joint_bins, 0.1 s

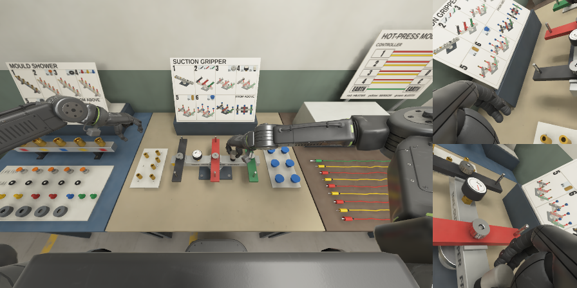R joints 90 43 -116 115 49 -37 49, 473 -73 136, 0 1 -100, 71 70 1, 21, tips 12 21 104, 20 54 106, 5 56 105, -8 35 48, -18 34 43. L joints 100 76 -109 103 101 -44 -19, 507 330 223, 0 0 -100, -76 64 0, 48, tips 13 -9 105, 20 -70 105, 5 -70 106, -8 -34 55, -18 -33 50. Torso joints 804. Base. Head 0 52. Camera 128 1 647, 61 0 -79, 0 -100 0

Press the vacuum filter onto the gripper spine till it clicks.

128 129 128 129 128 127 128 20 128 128 128 128 128 128 128 128 128 128 128 128 128 128 128 128 128 128 128 128 128 128 152 128 128 128 128 128 128 128 128 128 128 128 128 128 128 128 128 128 128 128 128 128
